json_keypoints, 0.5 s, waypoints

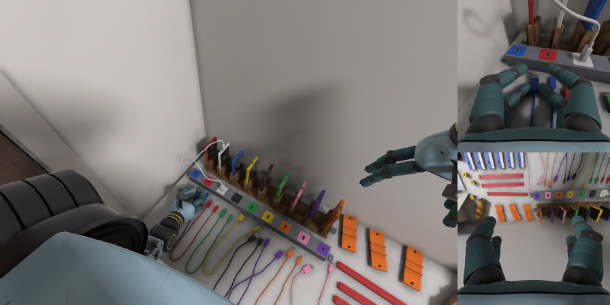R 453 -110 427, 0 0 -100, 0 100 0, 112, tips 19 -66 131, 19 66 131, -19 66 131, -19 -66 131. L 373 381 27, 91 23 -35, 25 -97 0, 27, tips 19 26 131, 19 -17 131, -19 -13 131, -19 15 132. Base. Camera 115 43 772, 52 36 -78, 57 -82 0
{"right": {"points": [452.9, -110.3, 546.9, 452.8, -176.3, 426.9, 452.8, -44.6, 426.8], "thumb": [18.6, -65.9, 131.2], "index": [18.6, 65.7, 131.2], "middle": [-18.6, 65.7, 131.2], "ring": [-18.6, -65.7, 131.2]}, "left": {"points": [264.3, 352.6, 69.7, 378.8, 357.9, 27.2, 367.0, 403.5, 27.3], "thumb": [18.6, 26.3, 130.9], "index": [18.6, -17.0, 130.6], "middle": [-18.6, -13.1, 130.9], "ring": [-18.6, 15.2, 131.5]}, "base": [0.0, 0.0, 0.000]}

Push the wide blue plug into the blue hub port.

{"right": {"points": [453.3, -110.0, 546.7, 453.3, -176.0, 426.8, 453.3, -44.3, 426.6]}, "left": {"points": [247.1, 360.7, 84.6, 358.5, 358.6, 33.4, 348.6, 407.8, 34.5], "thumb": [18.6, 27.6, 130.8], "index": [18.6, -18.2, 130.9], "middle": [-18.6, -1.9, 126.0], "ring": [-18.6, 2.8, 126.6]}}
